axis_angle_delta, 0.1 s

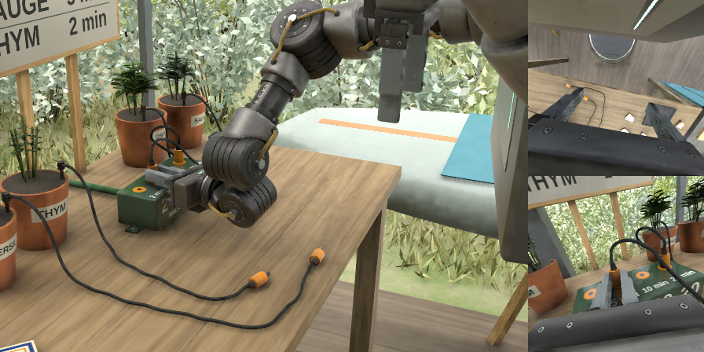R 682 -293 75, 93 -37 -5, -37 -93 0, 17. L 244 63 360, 0 0 -100, 12 99 0, 110. Camera 203 788 562, 23 -89 -39, -97 -26 2

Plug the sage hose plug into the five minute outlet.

right position: -0.1 0.0 -0.1; rotation: -0.51 -0.86 -0.09 0.7; gripper: 0.0
left position: -0.2 0.0 0.0; rotation: 0.00 -0.93 -0.37 0.1
